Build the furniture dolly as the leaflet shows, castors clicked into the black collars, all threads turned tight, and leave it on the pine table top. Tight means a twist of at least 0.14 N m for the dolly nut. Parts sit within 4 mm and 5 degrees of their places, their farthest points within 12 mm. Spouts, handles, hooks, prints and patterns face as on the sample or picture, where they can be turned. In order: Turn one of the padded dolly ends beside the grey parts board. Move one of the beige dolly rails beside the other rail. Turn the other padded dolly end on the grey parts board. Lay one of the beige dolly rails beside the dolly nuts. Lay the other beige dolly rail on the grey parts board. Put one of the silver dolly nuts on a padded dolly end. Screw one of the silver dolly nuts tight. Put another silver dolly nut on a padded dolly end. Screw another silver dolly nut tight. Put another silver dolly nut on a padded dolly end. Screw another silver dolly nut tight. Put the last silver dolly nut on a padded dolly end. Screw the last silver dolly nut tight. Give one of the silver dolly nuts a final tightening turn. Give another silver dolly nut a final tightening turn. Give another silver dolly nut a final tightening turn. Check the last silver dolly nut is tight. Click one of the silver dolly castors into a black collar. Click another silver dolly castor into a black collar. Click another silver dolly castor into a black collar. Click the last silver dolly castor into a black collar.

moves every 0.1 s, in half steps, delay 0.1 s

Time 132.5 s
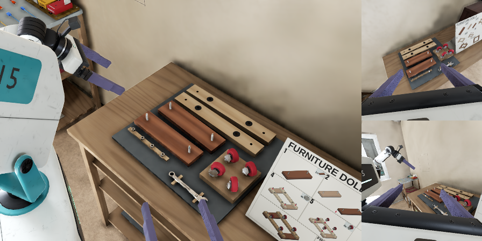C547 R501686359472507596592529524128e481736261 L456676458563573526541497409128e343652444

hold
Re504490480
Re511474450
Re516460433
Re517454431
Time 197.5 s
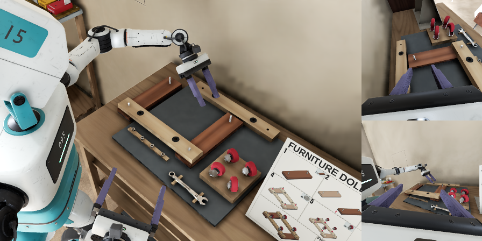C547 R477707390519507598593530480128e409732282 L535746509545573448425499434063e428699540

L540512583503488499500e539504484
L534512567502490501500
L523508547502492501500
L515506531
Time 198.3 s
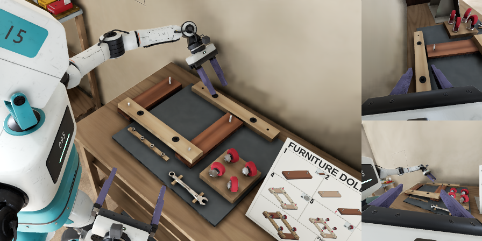C547 R477707390519507598593529480128e409732282 L544749528549573453431499427063e440701535

hold
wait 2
L506504496500500500505
L513510490
L524518480500502500500
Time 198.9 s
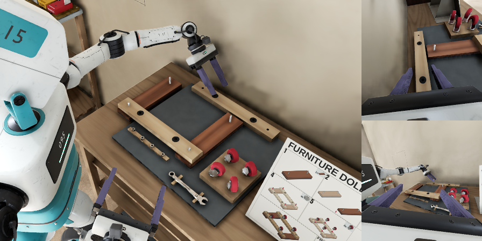C547 R477707390519507598593529480128e409732282 L545750528549573453431500427063e440701535

L532524472
L536528468500502500500
L535530469
L527532477
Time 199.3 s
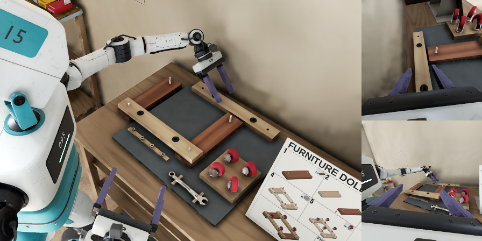C547 R477707390519507598593529480128e409732282 L552755522549573452430499428068e447704531

L517534486
L509532493
L503528497
L500522500
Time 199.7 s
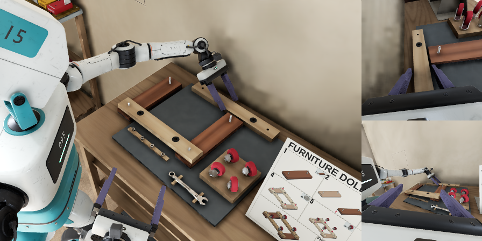C547 R477707390519507598593529480128e409732282 L555762519549573452430499428068e451707526

L500514500
L500506500
hold
hold
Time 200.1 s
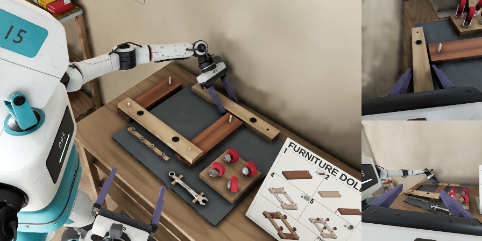C547 R477707390519507598593529480128e409732282 L555765519549573452430500428068e452708526

L500500500500502500492
hold
hold
hold
L499498502500498500492
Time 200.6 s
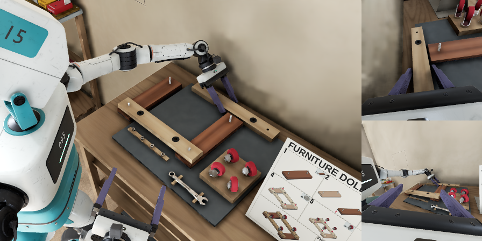C547 R477707390519507598593530480128e409732282 L555765519548573452430500429064e452708525

L499500502500500500492
L500500500500500500492
hold
L500500500500500500492
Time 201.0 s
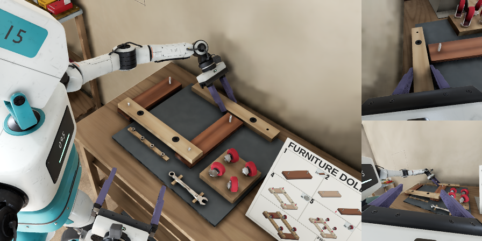C547 R477707390519507598593529480128e409732282 L555764519549573452430500429055e452708525

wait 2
L500496500
L500488500
L497472501
L493456501
